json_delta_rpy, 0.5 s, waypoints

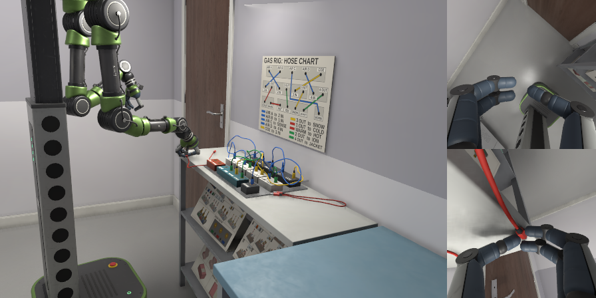R 520 -3 858, 19 59 -78, -87 47 14, 2, tips 0 -10 129, 12 13 132, -12 5 129. L 359 342 1058, 11 33 -94, 48 -84 -24, 16, tips 0 17 130, 12 -16 131, -12 -16 130. Base. Camera -283 -1559 1334, 54 81 -24, 84 -54 3

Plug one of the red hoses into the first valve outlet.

{"right": {"position": {"x": -0.2, "y": -1.0, "z": -0.1}, "rotation": {"roll": 0.0, "pitch": 0.1, "yaw": -0.1}, "grip": 0.09, "thumb": {"thumb_x": 0.0, "thumb_y": -5.2, "thumb_z": -0.3}, "index": {"index_x": 0.0, "index_y": 1.2, "index_z": -0.5}, "middle": {"middle_x": 0.0, "middle_y": 8.7, "middle_z": 2.0}}, "left": {"position": {"x": 0.6, "y": 0.6, "z": 0.5}, "rotation": {"roll": -0.4, "pitch": -0.1, "yaw": -0.1}, "thumb": {"thumb_x": 0.0, "thumb_y": 0.5, "thumb_z": 0.2}, "index": {"index_x": 0.0, "index_y": 0.5, "index_z": 0.4}, "middle": {"middle_x": 0.0, "middle_y": 0.7, "middle_z": 0.4}}, "base": {"forward": 0.0, "left": 0.2, "turn_left": 0.0}}
